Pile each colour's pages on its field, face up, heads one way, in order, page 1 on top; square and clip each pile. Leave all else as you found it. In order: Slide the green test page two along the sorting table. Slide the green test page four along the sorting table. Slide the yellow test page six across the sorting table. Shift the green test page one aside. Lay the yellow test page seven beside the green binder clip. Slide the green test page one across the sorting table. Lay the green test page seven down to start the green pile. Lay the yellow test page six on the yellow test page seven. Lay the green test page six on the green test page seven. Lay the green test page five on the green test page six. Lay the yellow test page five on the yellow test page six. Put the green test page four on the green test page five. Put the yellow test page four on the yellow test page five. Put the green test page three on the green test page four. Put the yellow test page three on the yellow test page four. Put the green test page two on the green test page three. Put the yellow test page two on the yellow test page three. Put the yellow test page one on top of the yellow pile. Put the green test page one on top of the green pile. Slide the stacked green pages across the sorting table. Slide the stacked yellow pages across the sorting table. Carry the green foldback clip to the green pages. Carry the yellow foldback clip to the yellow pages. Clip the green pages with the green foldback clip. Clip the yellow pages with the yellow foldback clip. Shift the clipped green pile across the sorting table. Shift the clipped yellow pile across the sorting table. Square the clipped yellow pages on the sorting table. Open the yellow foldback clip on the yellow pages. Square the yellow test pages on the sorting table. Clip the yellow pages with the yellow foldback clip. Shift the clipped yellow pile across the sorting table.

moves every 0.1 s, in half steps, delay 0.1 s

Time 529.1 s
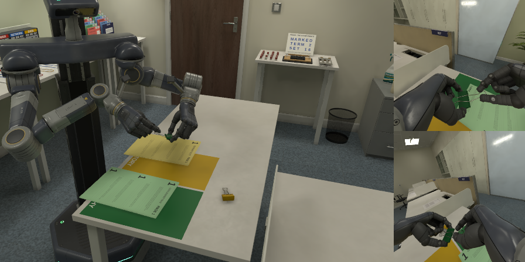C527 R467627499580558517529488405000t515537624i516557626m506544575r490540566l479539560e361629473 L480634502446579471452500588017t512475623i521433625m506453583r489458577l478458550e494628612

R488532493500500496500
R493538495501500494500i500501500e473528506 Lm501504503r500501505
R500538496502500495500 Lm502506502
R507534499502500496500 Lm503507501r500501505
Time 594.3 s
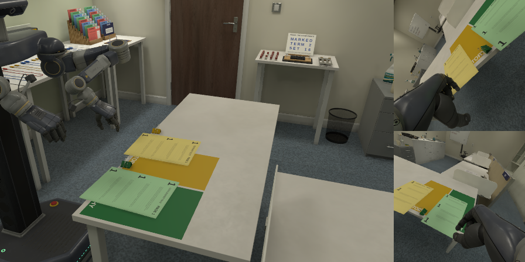C527 R386627479510594533596500472000t515537625i516557626m506543574r490541566l479539560e302620435 L402661567505597524402500520039t515490624i515416625m506457574r490460566l479461560e408588630

B475469499
B481477500
B488485500
hold
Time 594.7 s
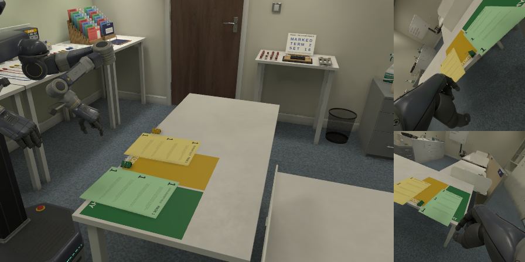C527 R373627469510594533596500472000t515537625i516557626m506543574r490541566l479539560e287620424 L388661558505597524402500520039t515490624i515416625m506457574r490460566l479461560e393588619

hold
hold
hold
hold
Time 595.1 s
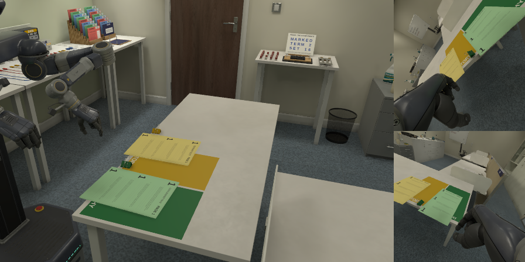C527 R373627469509594533596500472000t515537625i516557626m506543574r490541566l479539560e286620423 L389662558505597524402500520039t515490624i515416625m506457574r490460566l479461560e391588618

hold
hold
hold
hold
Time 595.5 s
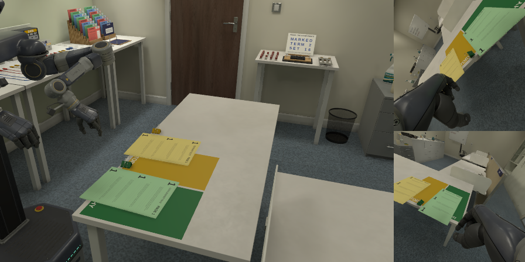C527 R372627469510594533596500472000t515537625i516557626m506543574r490541566l479539560e285620423 L388661557505597524402500520039t515490624i515416625m506457574r490460566l479461560e391588618

hold
hold
Lt512494501i501491499m500500504r500500501
Lt541472495i503474495m498492528r500501513l499499503
Lt555448479i506456484m497452550r497477546l497494526
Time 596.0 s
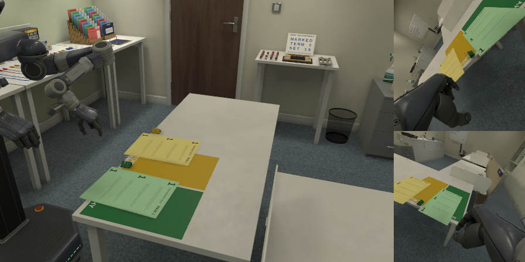C527 R372627469510594533596500472000t515537625i516557626m506543574r490541566l479539560e285620423 L388661557505597524402500520039t521488625i515411625m506457577r490460567l479461560e391588618

Lt542431462i508455477m497407534r492427549l489463544
Lt502429453i509471481m498404503r493397516l477429529
Lt484451466m502438481r495417486l483424500
Lt488479485i503495495m502478485l494455487
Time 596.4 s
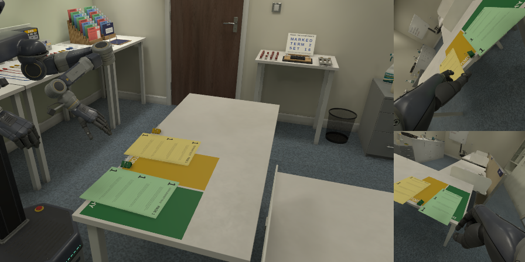C527 R372627469510594533596500472000t515537625i516557626m506543574r490541566l479539560e285620423 L388661557505597524402500520032t569410584i524363603m503362616r483377614l461411605e391588618

Lt497498499i501513509m502502501r500491492l499484488
Lt501511512i497563516m501547519r501515511l501502501
Lt494521520i495594487m501595499r505571520l507537514
Lt481529522i495578455m501596459r507602485l516574497
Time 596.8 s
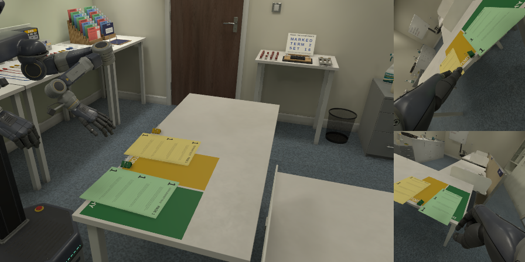C527 R372627469510594533596500472000t515537625i516557626m506543574r490541566l479539560e285620423 L388661557505597524402500520000t560404582i524401619m505380623r483366607l459384592e391588618

Lt476526516i498536450m500559442r506584450l518573464
Lt482517509i499506473m500517459r503537441l506543453
Lt491507502l506510469
Lt497504501i500500495m500500493
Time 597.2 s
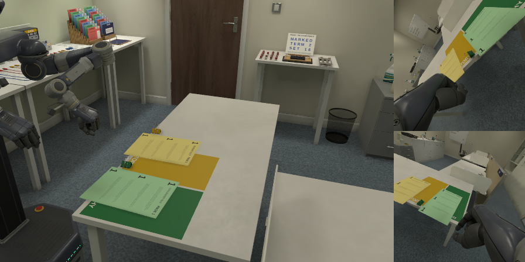C527 R372627469510594533596500472000t515537625i516557626m506543574r490541566l479539560e285620423 L388661557505597524402500520000t536433602i521459568m505461570r490463564l476464562e391588618

R500502504499500497500t501497500i500503500 L500500500500502500500t499502499i500499496m500499495l501499495
R510518526492502488500t500490500i499509500 L510500493497514501500t499501500l500499497
R523538552485502476500i499509500 L523502488493528501500t501501499
R529546568481502470500 L528502486490534502500t499500500l500500499
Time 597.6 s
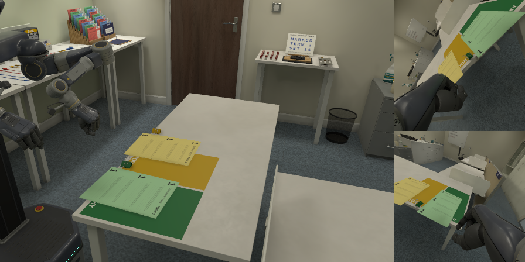C527 R375630472516594529596493471006t515532625i516562626m506544574r490541566l479539560e286622424 L390662556506597522404500528000t535435602i520458563m505460564r490463559l478463555e391588620

R532546571479504469500 L529502484490534502500e477492553
R531544568481504470500 L529502484491534500500t499500500e476492544
R529544563481502468500 L529502484493534501500
R528544560481502468500 L527502484492534503500
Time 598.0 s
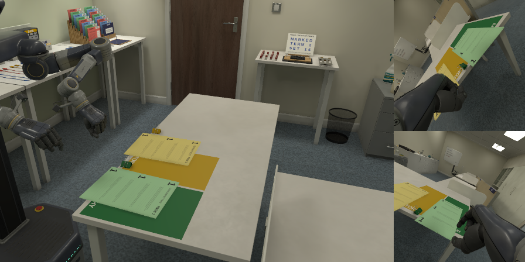C527 R382641487538591515590467473013t515527625i515566626m506544574r490541566l479539560e294632427 L397662552510599514414501552000t534435602i520458563m505460564r490463559l478463554e386586631

R530544561481504470500e544564544 L527502484490534502500
R532546562479504469500e544558548 L527504484490534502500
R533546565480504467500e538556552 L527502484490534502500
R533548565480504467500e536550553 L528502482490534502500e489496515
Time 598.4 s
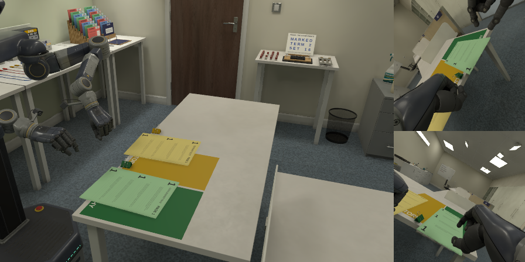C527 R390651501558581501579443478013t515527625i515566626m506544574r490541566l479539560e303646437 L403663548510599505431503572000t534435602i520458563m505460564r490463559l478463554e381586638

R531548564480502467500e535544555 L530502482490534502500e493506512
R531548564480502467500e536540557 L530502482490536502500e497500503
R533548563480502467500e537536560 L530502482491536500500e502498495
R524544544484502467500e524524544 L530502482491534500500e507524499
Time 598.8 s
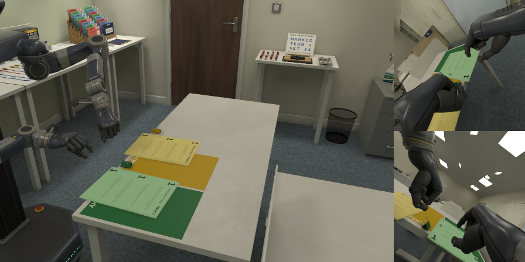C527 R398661515576564489562423487013t515527625i515566626m506544574r490541566l479539560e311656450 L410664544508600496452508587000t534435602i520458563m505460564r490463559l478463554e380586640

R510538513489502467500 L530502481493534501500e508560508
R503534499493500466500 L529500480493536501500e509586504
R502534496496500465500e508508512 L527502479491538500500e509592495
R503536497495500467500 L528504482491538500500e510584483
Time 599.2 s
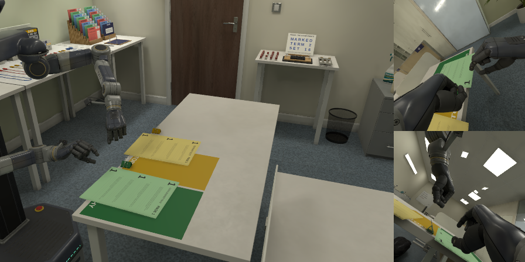C527 R401669519590541484541409493013t515527625i515566626m506544574r490541566l479539560e315659456 L417664539505599488476513596000t534435602i520458563m505460564r490463559l478463554e381596641

R506534496495500467500 L528502482491536500500e513574471
R504532495495500467500 L530500481491536500500e519556458
R502536496493500466500 L530504481493536501500
R503536497493502466500 L529502480493536501500
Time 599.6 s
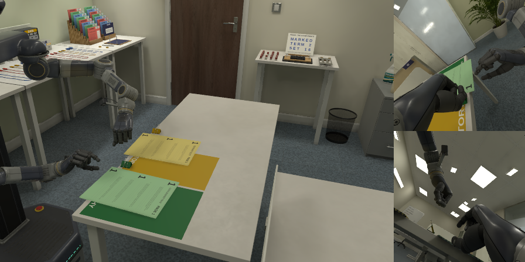C527 R403677518597516483516401497013t515527625i515566626m506544574r490541566l479539560e318662462 L424665535500598481503519598000t534435602i520458563m505460564r490463559l478463554e384612635

R505536498494502469500 L528502482493534501500
R503526499496500479500 L521502487493524501500
hold
L498498499501502498500
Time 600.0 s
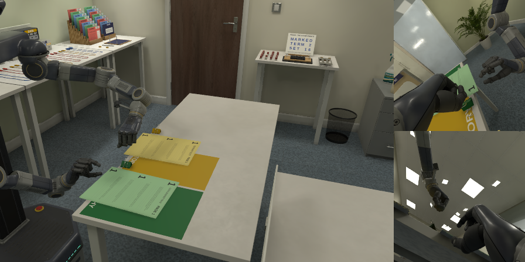C527 R404682518598496483496400500013t515527625i515566626m506544574r490541566l479539560e321665473 L430666531493597476523525594000t534435602i520458563m505460564r490463559l478463554e389618622

hold
hold
R499500497
hold
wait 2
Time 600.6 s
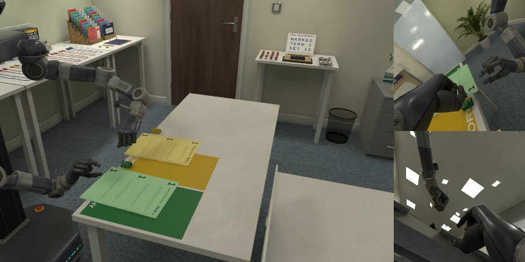C527 R404682518598497482497400500013t515527625i515566626m506544574r490541566l479539560e321665473 L429666531494597477524524594000t534435602i520458563m505460564r490463559l478463554e389618622

hold
hold
R496498498
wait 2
R513498495 L496524498
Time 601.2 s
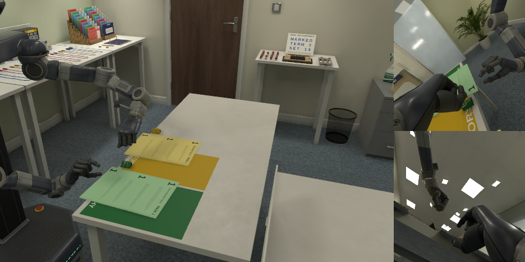C527 R403682518598497482497400500013t515527625i515566626m506544574r490541566l479539560e321665473 L429666531494597477524524594000t534435602i520458563m505460564r490463559l478463554e389618622

R528498491 L496548498e498522490
R533500489 L498558499e497526488
R533500489 L498552499e495526487
R532498488 L496532498e495520491
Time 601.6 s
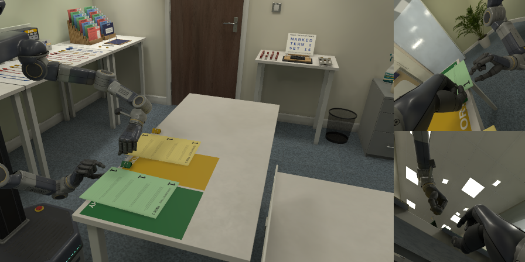C527 R410682516598497482497400500013t515527625i515566626m506544574r490541566l479539560e324664474 L429676531494597477524524594000t534435602i520458563m505460564r490463559l478463554e388622621

R527498488 Le500506496
R517498492
hold
hold
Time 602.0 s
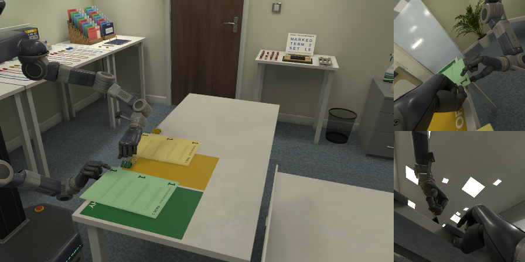C527 R415682514598497482497400500013t515527625i515566626m506544574r490541566l479539560e327663476 L429679531494597476524524594000t534435602i520458563m505460564r490463559l478463554e388624620

hold
Rt500507500i500495500
hold
Rt500507500i500494500
Rt501506500i501494500
Rt501505500i501494500
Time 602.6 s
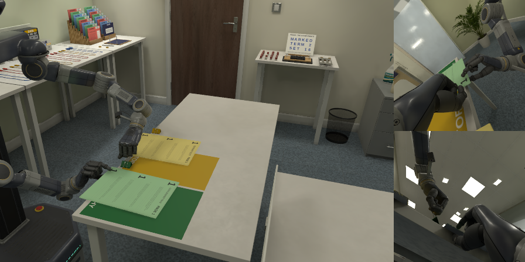C527 R415682514598497482497400500004t515533625i515561626m506544574r490541566l479539560e327663476 L429679531494597477524524594000t534435602i520458563m505460564r490463559l478463554e388624620

Rt500505500i501494500
Rt500505500i501494500
Rt500503499
Rt500508498i501492498m500500499r500500499l500500499
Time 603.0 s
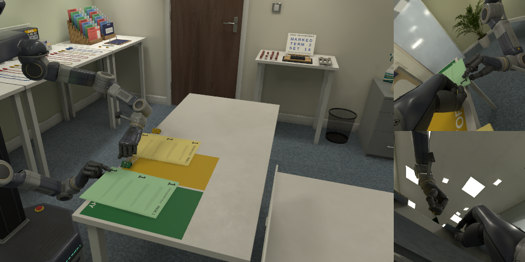C527 R415682514598497482497400500000t515539625i516555626m506544574r490541566l479539560e327663476 L429679531494597477524524594000t534435602i520458563m505460564r490463559l478463554e388624620

Rt501514495i502485495m500500497r500500497l500500498
Rt502521493i503480492l501500497
Rt502521492m500500497r500500497
Rm500500497r500500497l501501497
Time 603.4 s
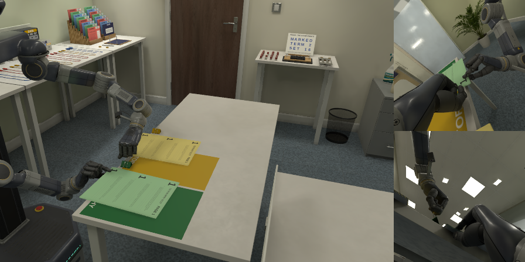C527 R415682514598497482497400500000t515539625i517553626m506544572r490540564l479539558e327663476 L429679531494597477524524594000t534435602i520458563m505460564r490463559l478463554e388624620

Rt501521492i502480491m500500497 L498500499
R498498499503498493500m500500497r500500497l500500498 L498506499
R496496500510498487500m500500497r500500497l500500498 L497516501
R496494500513498486500m500500497l500500498 L499520502
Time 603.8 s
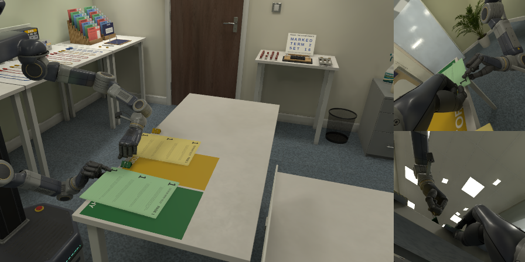C527 R415682514598495483495400499000t516540625i518554626m506544568r491540561l479540555e328663477 L429679531494597477524524594000t534435602i520458563m505460564r490463559l478463554e388625620

R496496500513500486500m500500497r499501497l500501498 L499524502
R498498499509500489500m500500497l500501498 L499532502
Rm500501498 L498540504
Rm500501498r500501499l500501499 L498548504
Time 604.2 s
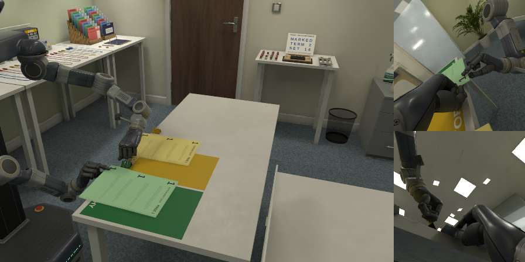C527 R414681514598486483484402491000t516540625i518554626m507544565r490541557l479541552e330663484 L429681530495597475524525594000t534435602i520458563m505459561r490463559l478463554e387626619

Rm500501499 L498550504m500502505
R503500503500502500500r500502499 L497546501m500502508
R507500510500506500500 L497540501
R507502514499508502500 Lm500501510
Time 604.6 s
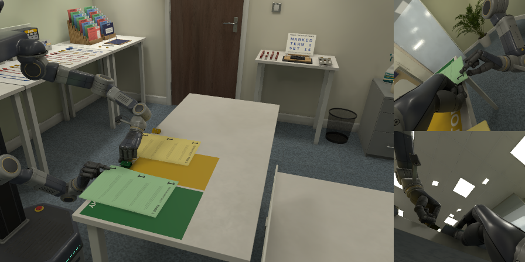C527 R414681514597486482484402490000t516540625i518554626m506545563r490542556l478542551e330663485 L429683531496597475524526594000t534435602i520458563m505459557r490463559l478463554e387628618

R507502514499508502500 Lm500500510
R507500514500506500500 Lm500499511
R507500514500506500500
R507502514502508501500 Lm500499511
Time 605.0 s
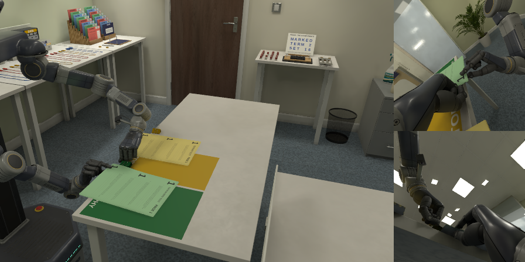C527 R415681518596486477484402492000t516540625i518554626m506545563r490543556l478542551e332663490 L430683531496597475524526594000t534435602i520458563m506460558r490463559l478463554e387628618

R507502514502508501500 Lm500500511
R507502514500506500500
R505502513500506500500 Lm500500511
R503500508 L496532500m500500512
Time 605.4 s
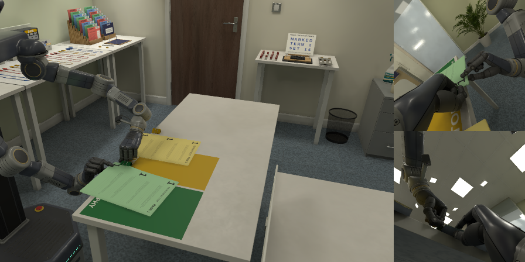C527 R416681521595486472483402492000t516540625i518554626m506545563r490543556l478542551e334662498 L430683531496597474523526594000t534435602i520458563m506459560r490463559l478463554e387628618

L496524500e501500494
R503502499 L496518498m499500513e502496495
L496514498
L496512498
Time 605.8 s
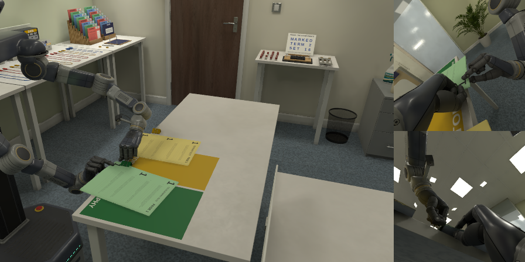C527 R416681522595486470483402493000t516540625i518554626m506545563r490543556l478542551e334662500 L430682531496597475524525594000t534435602i520458563m506460562r490463559l478463554e387626619

R501500498500502500500 L496510498
L496502498m500499508
R499498497500500500500 L495492498m501499508
L493472497m501501504
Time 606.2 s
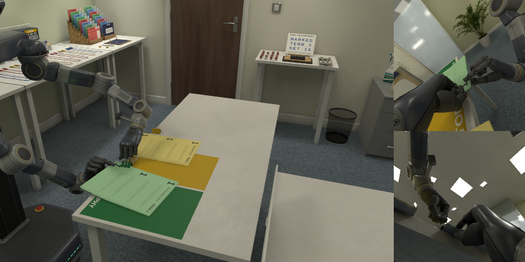C527 R417681522594486470483402493000t516540625i518554626m506545563r490543556l478542551e334662500 L430680531495597476523525594000t534435602i520458563m505460570r490463559l478463554e387625620

L495450498m501500499e506472507
L497438501m500500492e508464508
L496440500m500499491e506468507
L496462498
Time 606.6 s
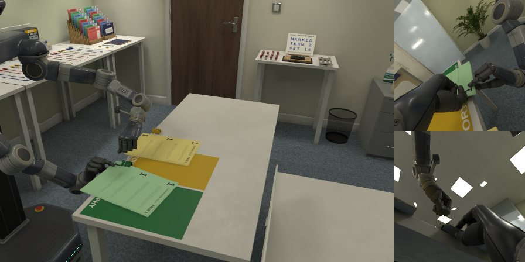C527 R417681522594486470483402493000t516540625i518554626m506545563r490543556l478542551e334662500 L430671531494597476524524594000t534435602i520458563m506460571r490463559l478463554e388620621

L498486499m500500497
hold
hold
hold
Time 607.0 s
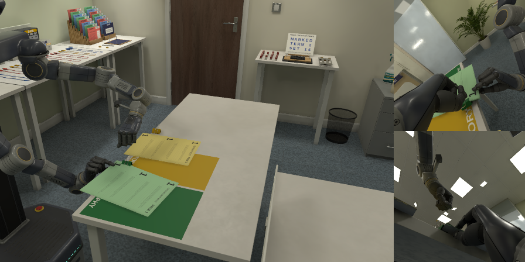C527 R417681522594486470483402493000t516540625i518554626m506545563r490543556l478542551e334662500 L429666531494597477524524594000t534435602i520458563m506460565r490463559l478463554e389618622

hold
hold
Rt501518493i502480492 L498484499
R498500499t500508496i500491496m500499504r500498502l500500501 L498466499
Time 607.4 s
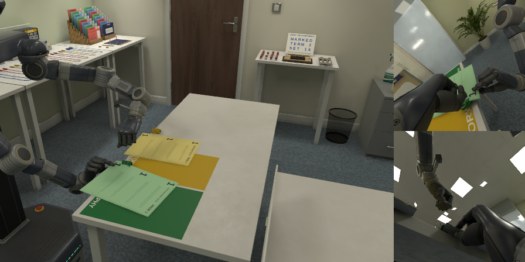C527 R417681522594486470483402493000t516540625i518554626m506545563r490543556l478542551e334662500 L429665531494597477524524594000t534435602i520458563m506460564r490463559l478463554e389618622

Rt500494499i499505499m500499509r500498506l500499503 L496460498
R496500498t500487499i499512499m500499506l501498505 L496462498
R496502498t500486500i499513499r500499505l500499504 L498462499e504476500
R496502500m500500502r500500502 L498464499
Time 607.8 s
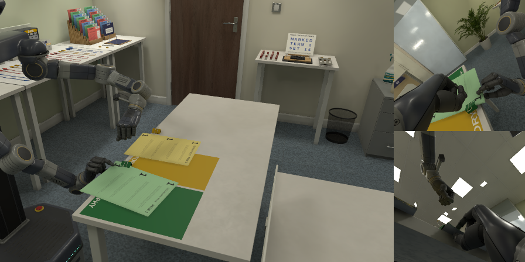C527 R417682522594486470483402493004t515533624i516561625m507544570r490541561l478540555e334662501 L429657531494597476524524594000t534435602i520458563m506460564r490463559l478463554e389614623

R486500502t500497500i499503500r500500502l500500502 L498478499
R476500505r500500502
R466498507m500500502r500500502
R461498509i500499500m500500502r500500502l500500502
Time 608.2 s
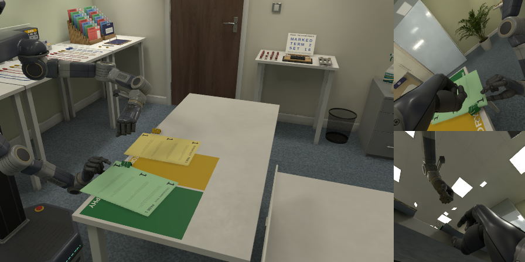C527 R413682523594486470483402493013t515527624i515567625m507543572r490541564l478540557e333662500 L429653531494597476524524594000t534435602i520458563m506460564r490463559l478463554e390611623

R454500510
R450498513m500500502
R466498507l501499501
hold
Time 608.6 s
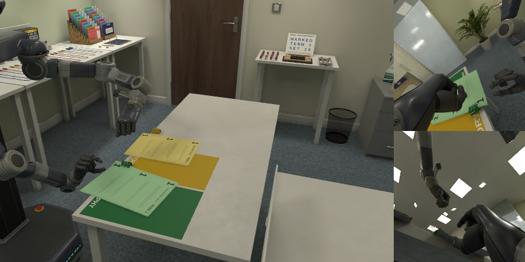C527 R404682526594487470484402493013t515527624i515567625m507543574r490541566l478540559e329665495 L429653531494597476524524594000t534435602i520458563m506460564r490463559l478463554e390611623

R498498499
hold
hold
B500506500
B500517500
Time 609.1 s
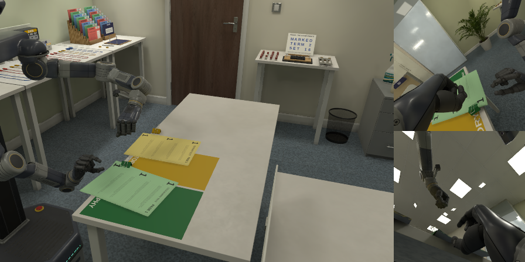C527 R403682526594486470483402493013t515527624i515567625m507543575r490541566l479539560e329665494 L429653531494597477524524594000t534435602i520458563m506460564r490463559l478463554e390611623

B501529500
B501539500
B501548500
B501554500
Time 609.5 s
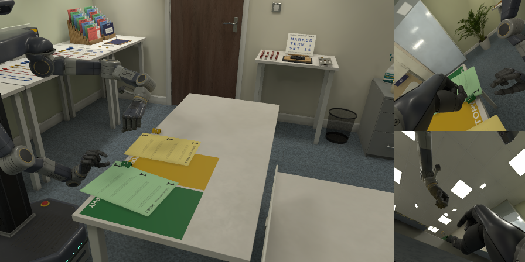C527 R408682539594486470483402493013t515527624i515567625m507543575r490541566l479539560e332665505 L434653544494597477524524594000t534435602i520458563m506460564r490463559l478463554e393611634

B501558500
B500560500
B501560500
B501557500
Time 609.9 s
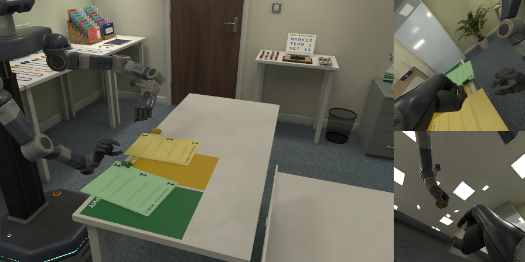C527 R415682564594486470483402493013t515527624i515567625m507543575r490541566l479539560e340665529 L441653570494597477524524594000t534435602i520458563m506460564r490463559l478463554e401611658

B501552500
B500545500
B501536501
B501525501
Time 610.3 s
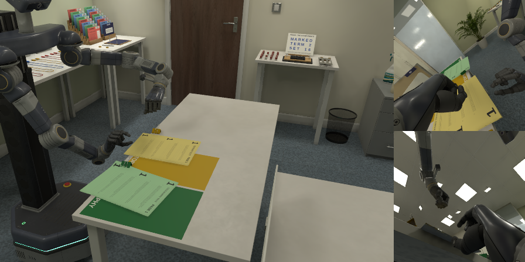C527 R422682586594486470483402493013t515527624i515567625m507543575r490541566l479539560e347665552 L448654591494597476524525594000t534435602i520458563m506460564r490463559l478463554e408611681

B500514500
hold
hold
hold
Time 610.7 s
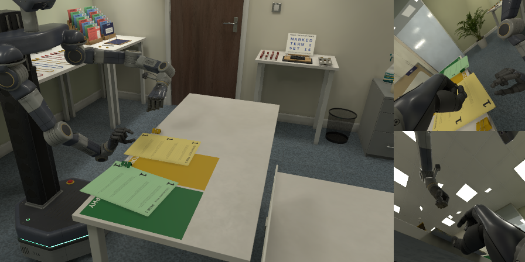C527 R424682590594486470483402493013t515527624i515567625m507543575r490541566l479539560e349665559 L450653596494597476524524594000t534435602i520458563m506460564r490463559l478463554e410611688

hold
hold
hold
hold
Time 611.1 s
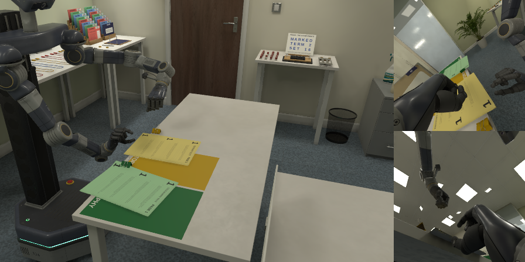C527 R424682591594486470483402493013t515527624i515567625m507543575r490541566l479539560e349665559 L450653596494597476524524594000t534435602i520458563m506460564r490463559l478463554e410611688

hold
R498498504495490507500 L498522523
R500498511490480513500 L500546548500498500500
R498498514488476517500 L503556558
